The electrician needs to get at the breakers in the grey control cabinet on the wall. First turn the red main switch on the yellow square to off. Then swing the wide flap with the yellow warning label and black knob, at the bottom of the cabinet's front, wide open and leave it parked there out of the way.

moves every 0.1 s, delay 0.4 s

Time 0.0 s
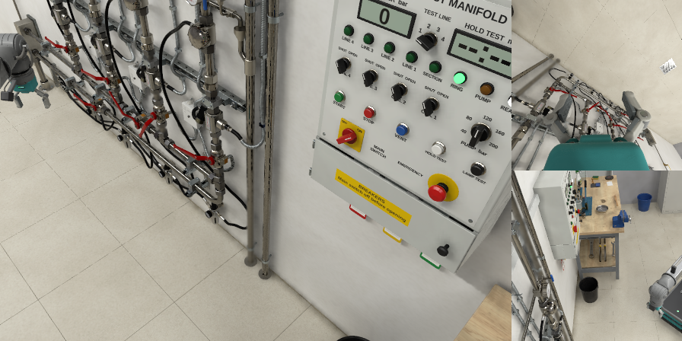C544 R339696517500600500400500502070e338647492

hold
R511500501502502500500
R528499502506504501500
R545499502510507501500
R556497502513509501500
R562496502514510500500
R565495501514510500500
R567494499514510500500
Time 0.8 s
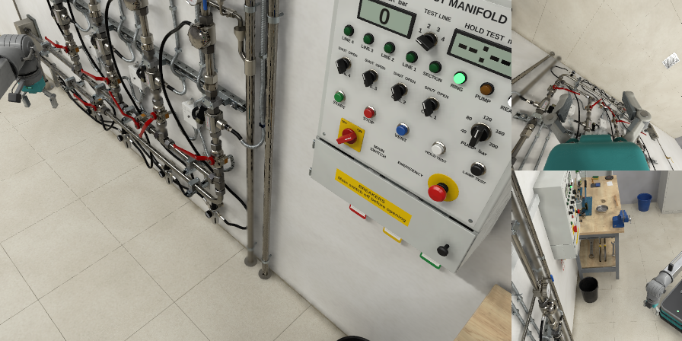C544 R350696518500600508400499508070e348647489

R567492497515511500500
R565491496515511500500
R565490494515511500500
R565489492515511499500
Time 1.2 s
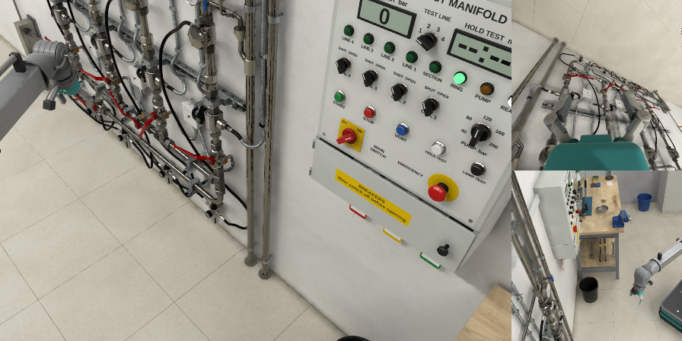C544 R378694518502596529403495522070e372647480

R565487490515511499500
R564486488515510499500
R564486487514510500500
R564485485514511500500
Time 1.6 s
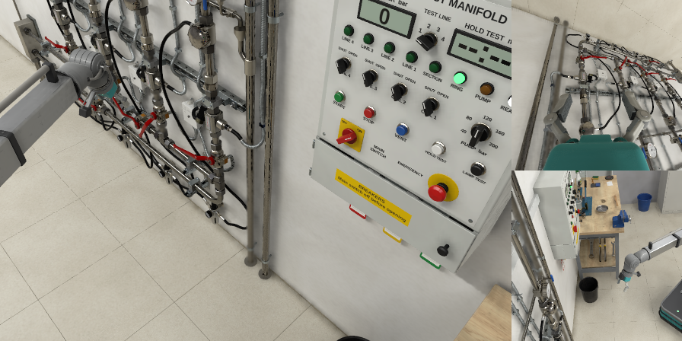C544 R406689516508587548407488536070e394647468

R563483483515511499500
R561482480515511499500
R560482479514510499500
R560482477514510500500
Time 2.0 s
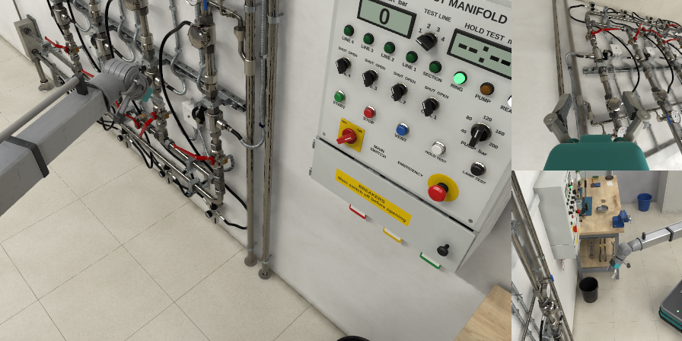C544 R434683510517575564414480546070e415647456

R559481475515510500500
R557480473515510499500
R556480471514510499500
R556480469515510500500
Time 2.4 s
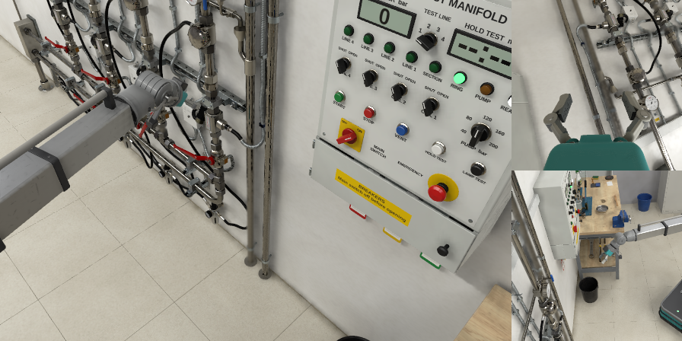C544 R461676501528560575421469554070e433647443

R555479468515510500500
R553478466515509499500
R552478464515509499500
R551478462515509499500
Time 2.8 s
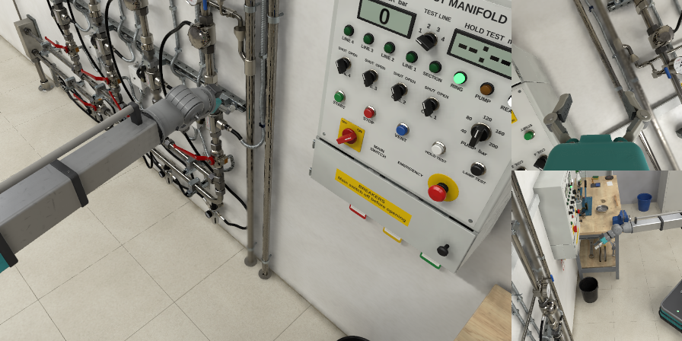C544 R486668488539542582430457556070e450647430

R550478461515509499500
R548479459515509499500
R547479457514509499500
R545481457513510499500
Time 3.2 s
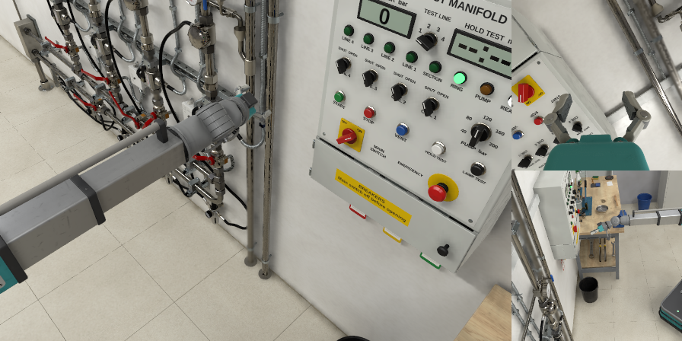C544 R509658473551524583437445554070e465647415

R541484460512511500500
R533489466509510500500
R524494474505508501500
R515497483503506501500
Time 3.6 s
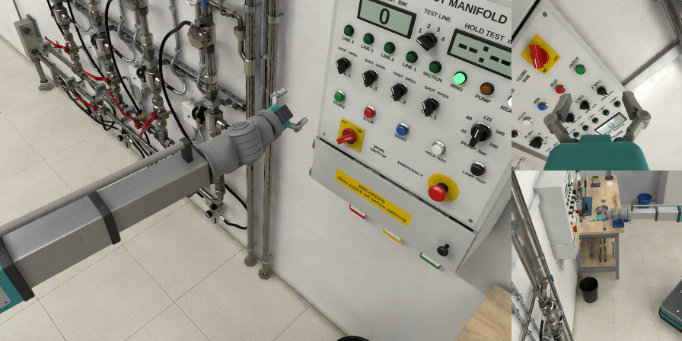C544 R529650454562506578443435550070e479647401

R507498492
R503499497
hold
R500500500
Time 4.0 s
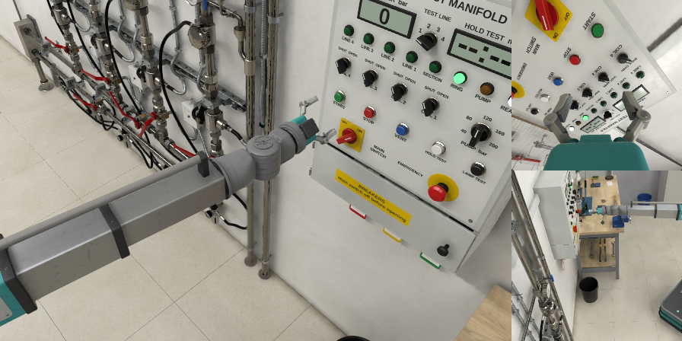C544 R540647442571500571450429550070e485647394

hold
hold
R500502500
R500506500e500507500
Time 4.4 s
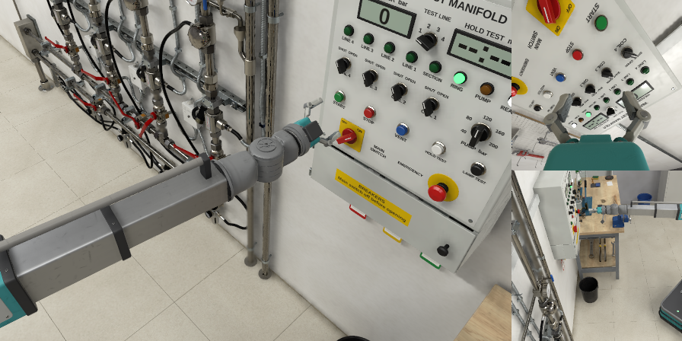C544 R541647442571500570450429551070e485647394

R500513500e500513500
R500520500e500519500
R500526500e500522500
R500528500e500522500
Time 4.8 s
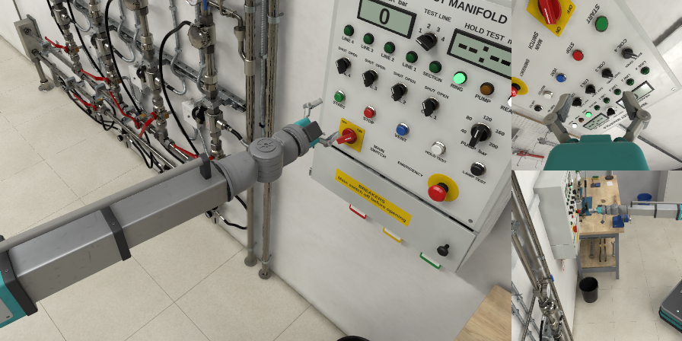C544 R541648442571500570451429551070e485648394

R500527500e500522500
R500526500e500522500
R500524500e500522500
R500525500e500522500
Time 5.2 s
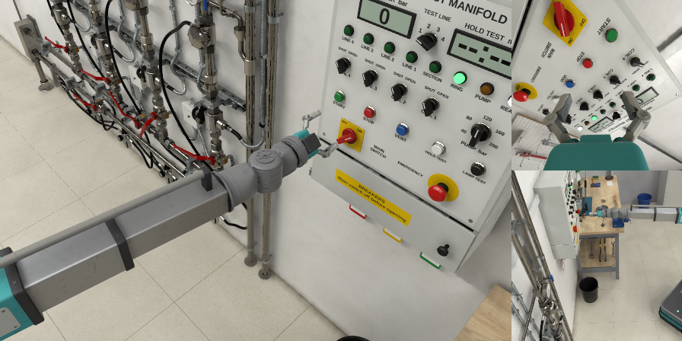C544 R541658442571501570451429551070e485657394

R500525500e500522500
R500525500e500522500
R500524500e500522500
R500524500e500522500
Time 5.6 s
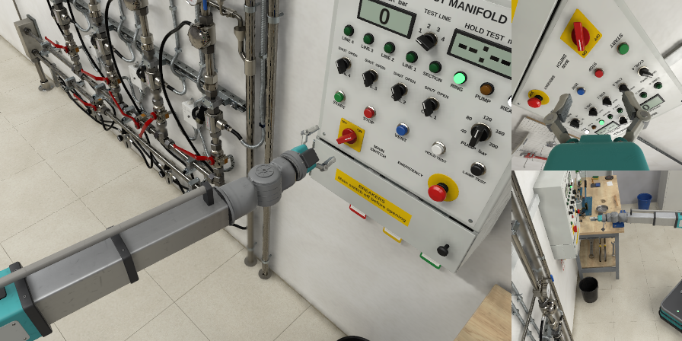C544 R541668442571502570451429551070e485667394

R500523500e500522500
R500519500e499522500
R500513500e499515500
hold
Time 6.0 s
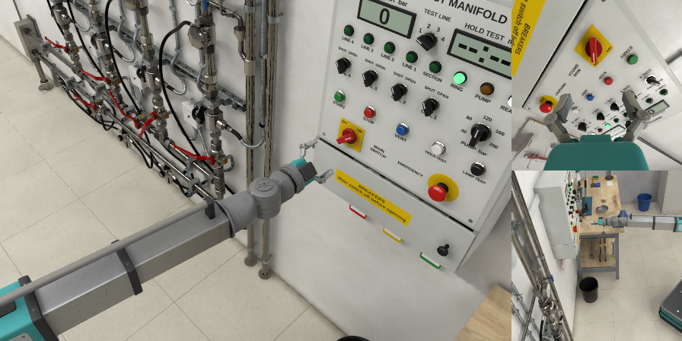C544 R541678442571502570451429551070e485677394

hold
R500499501500500500468
R505500511
R510500522
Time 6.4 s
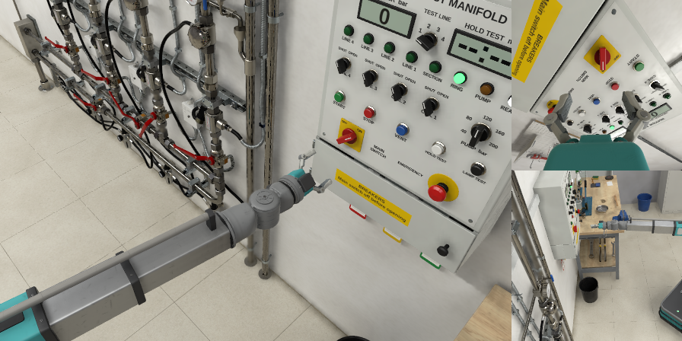C544 R541684442571500570450429551070e485684394

R516500531
R519500533
R522500531
R523500528
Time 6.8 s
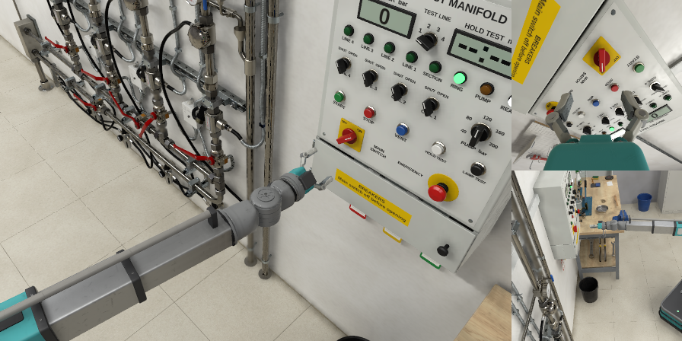C544 R543684446571500570451429551061e488683398

R520500523
R516499518
R512499513
R508500508
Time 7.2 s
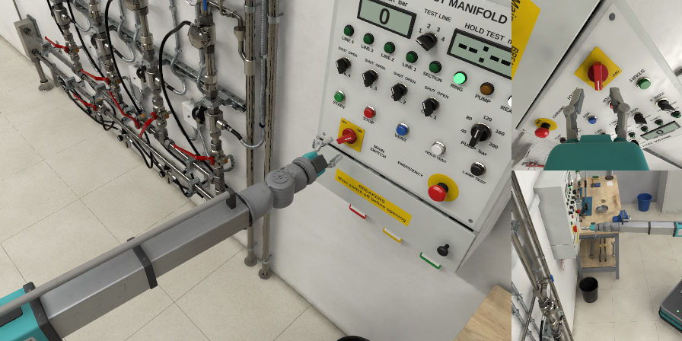C544 R553684460571500570451429551038e497683411

R504500504
hold
hold
R500500500500500500462
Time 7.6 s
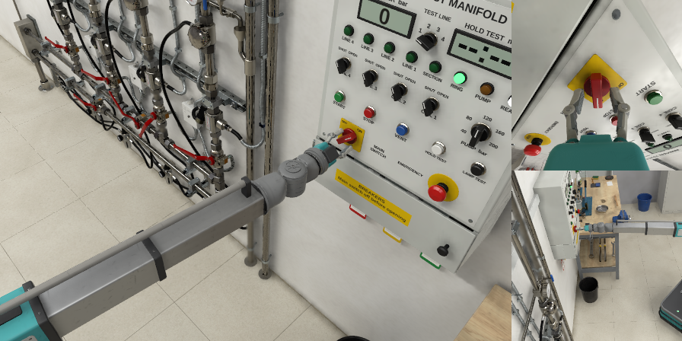C544 R558684466571500570451429551038e503683417

hold
hold
hold
hold
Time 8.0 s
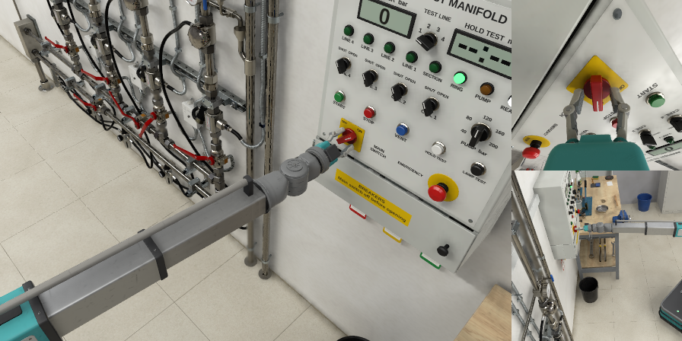C544 R559684466571500570451429551037e503683418

hold
hold
hold
hold
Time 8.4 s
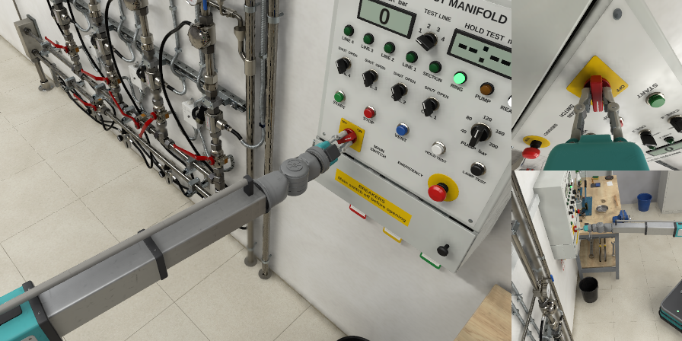C544 R559684466571500570450429551015e503683418

hold
R500500499491500491500
R500500499482500482500
R500500499473501473500
R500500499467501468500
R500500500466500466500
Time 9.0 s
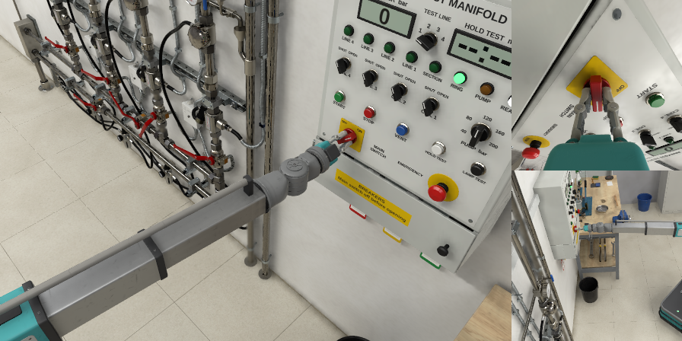C544 R559684466571500570450431552015e503683418

R500500500465500466500
R500499500465500465500
R499499500465500465500
R499500500469500469500
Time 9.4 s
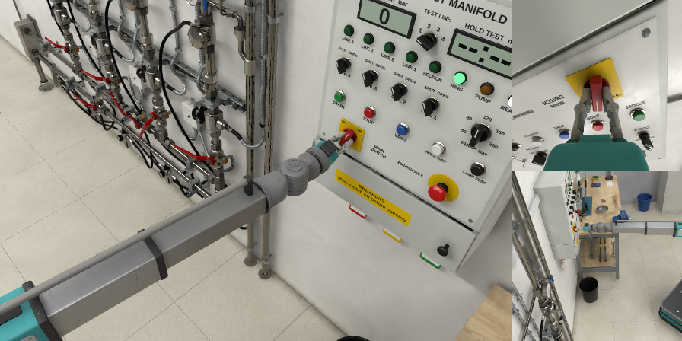C544 R559684466572500570431481570015e503683418

R499500500475500475500
R499500501484500484500
hold
R499500501499500499500
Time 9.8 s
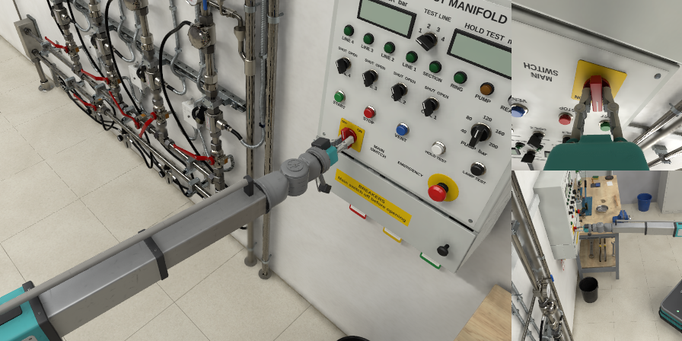C544 R559684466572500570440551562015e503683418

hold
R499500501499500499515
hold
hold
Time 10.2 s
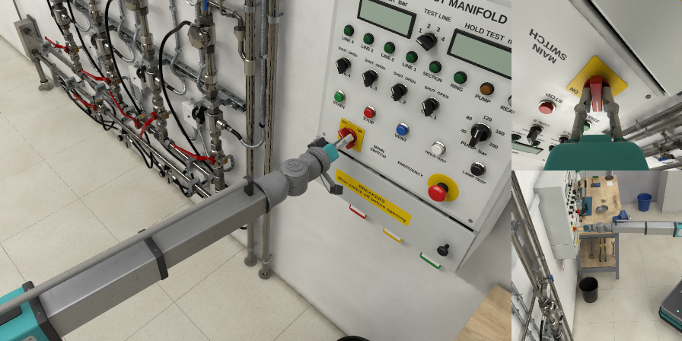C544 R559684466572500570451571550015e503683418

hold
R500499499501500500527
R495500495
R489500487500500500500
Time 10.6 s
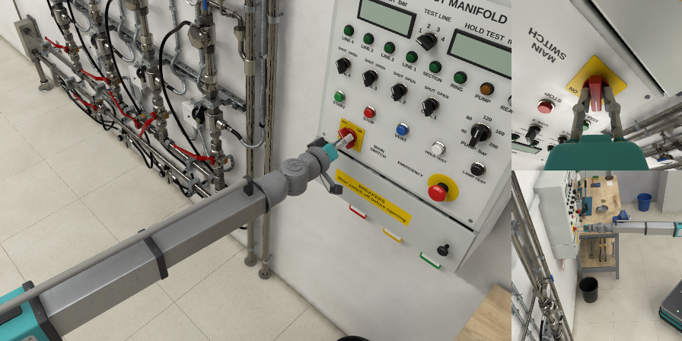C544 R559684466572500570452572549025e503684418

R485502479498500501500
R486506474495500501500
R490509469492499501500
R500513460489498499500
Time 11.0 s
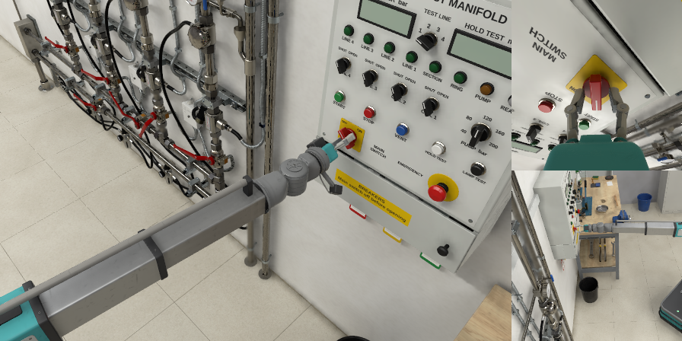C544 R557684465572500570452572550043e501684415

R511514453487498498500
R521513453486498497500
R528512456485497495500
R534511459485496493500
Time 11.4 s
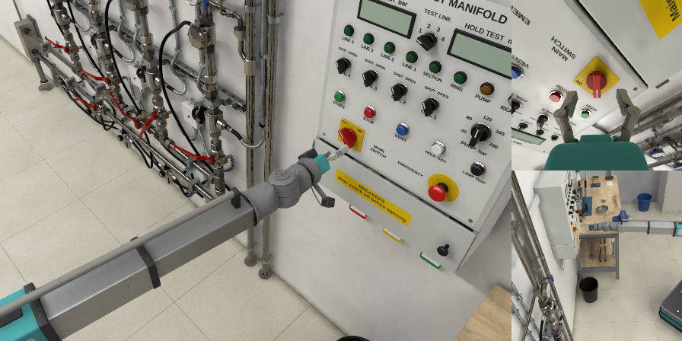C544 R552687453571506570451576543056e497683402

R537509460485495492500
R538508462485495491500
R539507463486495491500
R539505463488495491500
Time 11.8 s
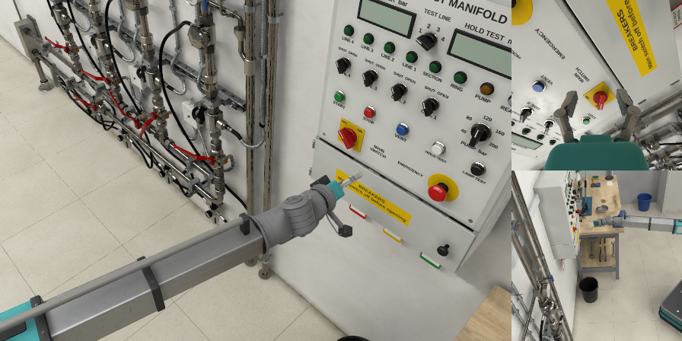C544 R562692433569517570455586523056e508683385

R539503463489495491500
R539502464490496491500
R537502467491496492500
R532501471493497493500
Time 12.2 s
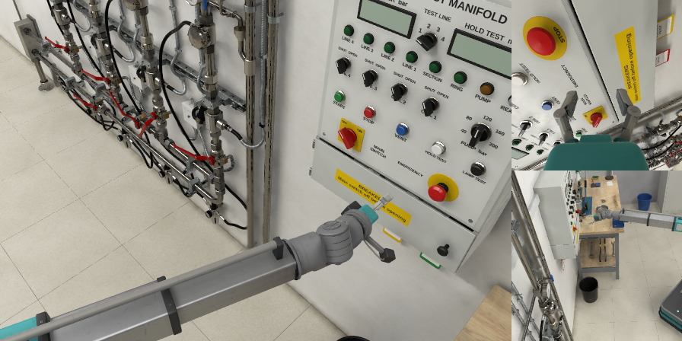C544 R579695416566524571465594501056e525683371

R526500476495498495500
R520500482497499497500
R513500488498499498500
R506500494
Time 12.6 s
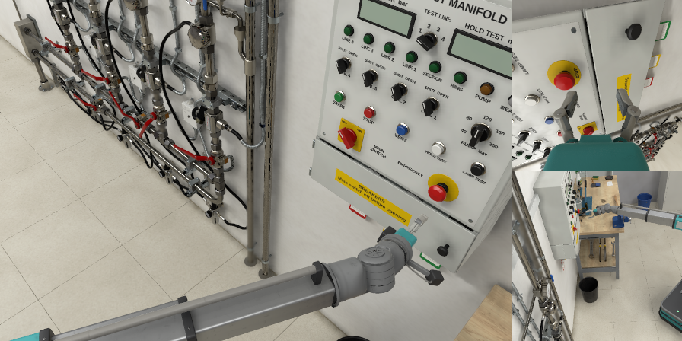C544 R595696401564526572478596485056e541683358

hold
hold
hold
hold
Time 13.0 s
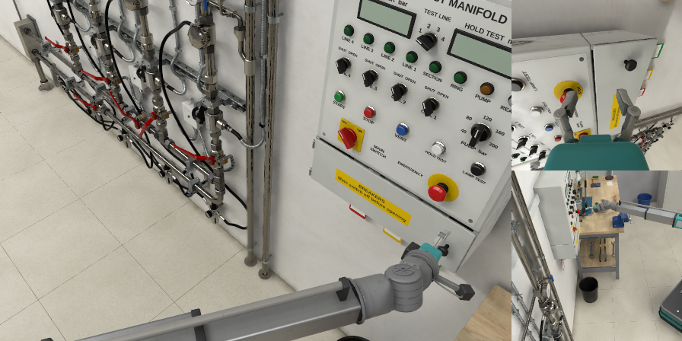C544 R603696394564526572483597480056e547683353

R500502500e500503500
R500509500e500509500
R500517500e500517500
R500524500e500521501
R500528500e501522501
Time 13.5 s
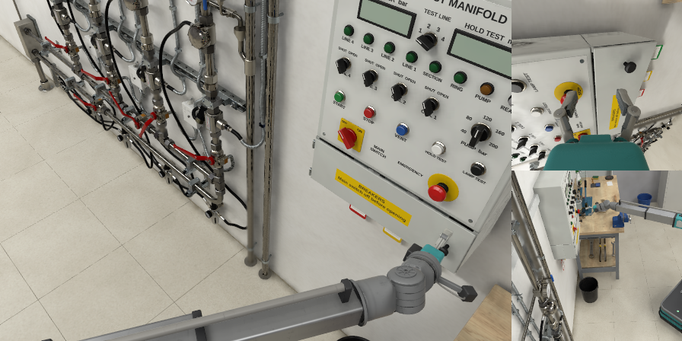C544 R603696394564526572483597480056e547684353

R500527500e501522501
R500526500e500522501
R500525500e500522501
R500525500e500522501
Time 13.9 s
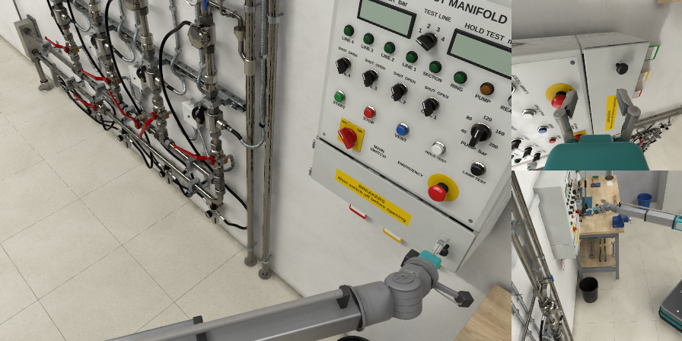C544 R603704394564527572482596480056e547692353

R500523500e500522500
R500519500e499522500
R500512500e499515500
hold
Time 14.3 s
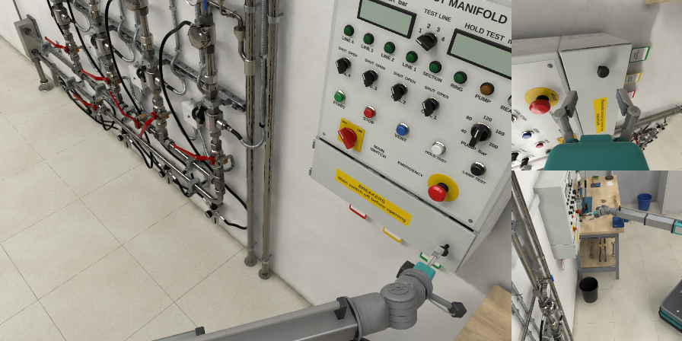C544 R603715394564528572482596479056e547702353

hold
hold
hold
R507499508
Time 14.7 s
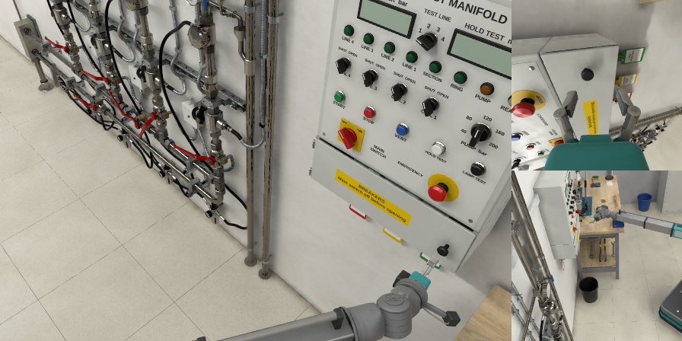C544 R603722394564526572483597480056e547709353

R515499517
R519500522
R519500521
R517499518
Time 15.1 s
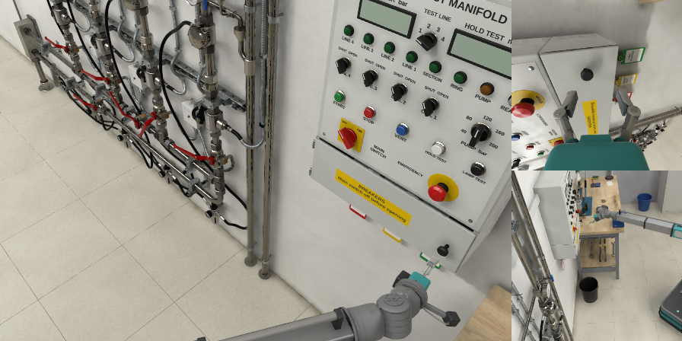C544 R603721394564526572483597480056e548708354

R514500516
R510500512
R506499508
R503499504
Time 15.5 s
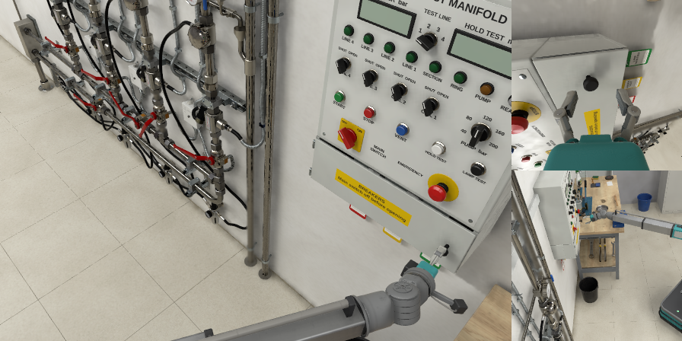C544 R611721403564526572483597480056e556708362

hold
R500500499500500500460
R500500499500500500460
R500500500500500500460
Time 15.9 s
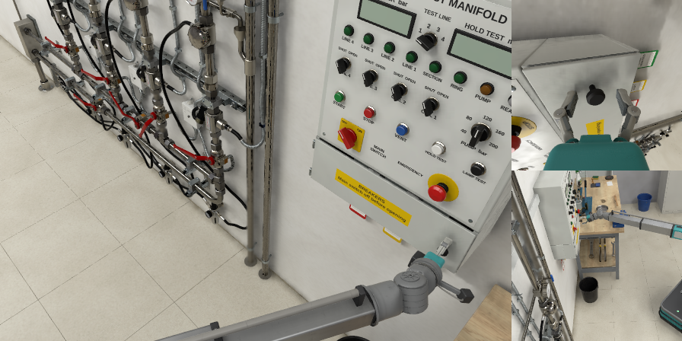C544 R615721408564526572483597480056e559708366

R500499500500500500460
R500499500500500500460
hold
R500500500
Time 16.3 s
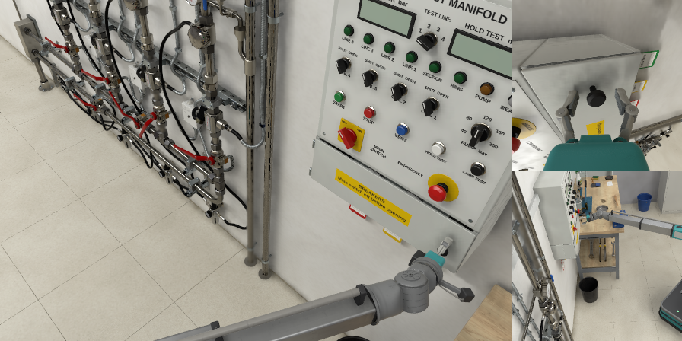C544 R615721408564526572483597480045e560708366

hold
hold
hold
R495500496500501500500
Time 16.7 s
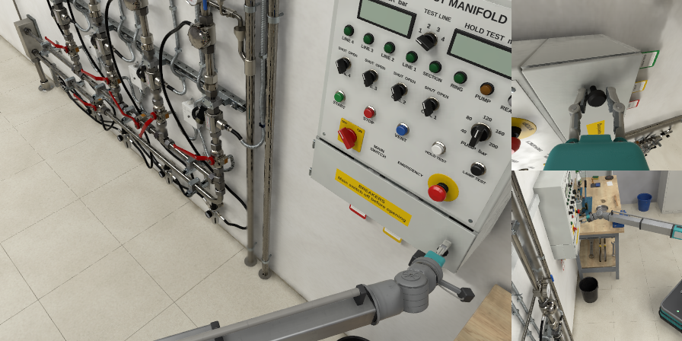C544 R615721408564526572483597481027e560708366

R490500491500503500500
R481500485500505500500
R474500480500506500500
R467500476500507500500
R461500474500508500500
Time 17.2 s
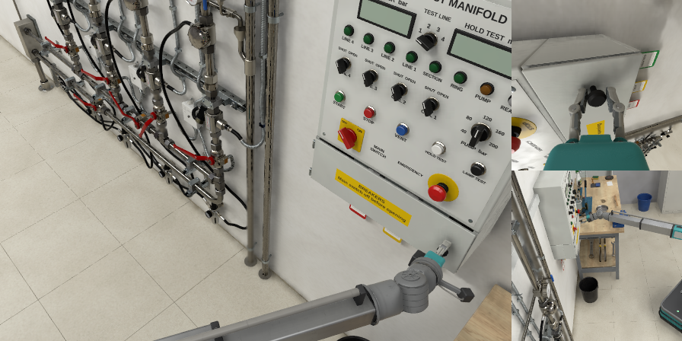C544 R614721407565526571483597481027e557708365

R455500474499509500500
R451500475499510500500
R449500477499511500500
R448500480499511500500
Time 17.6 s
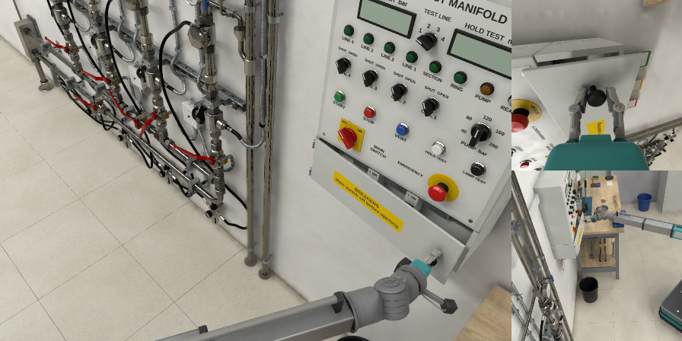C544 R602721398572525564481597483027e540709359

R450500484500510500500
R452501487500509501500
R455501490500508501500
R459501493499507500500
